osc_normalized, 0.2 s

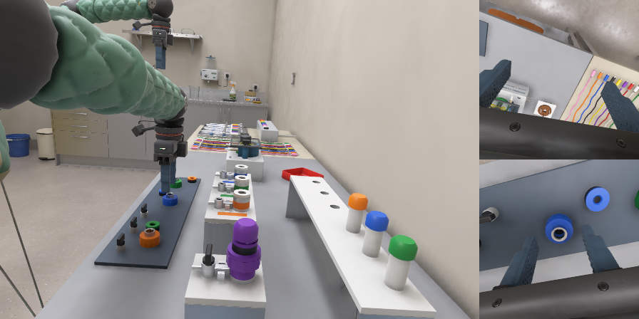R 632 -49 63, 0 0 -100, 13 99 0, 53. L 556 416 368, 0 0 -100, 0 100 0, 110. Base. Camera 701 -783 335, 15 95 -26, 99 -13 7

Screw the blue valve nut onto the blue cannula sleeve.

[0.016, -0.002, -0.129, 0.000, 0.000, 0.000, 0.04, 0.000, 0.002, -0.001, 0.000, 0.000, 0.000, -1.00, 0.000, 0.000, 0.000]
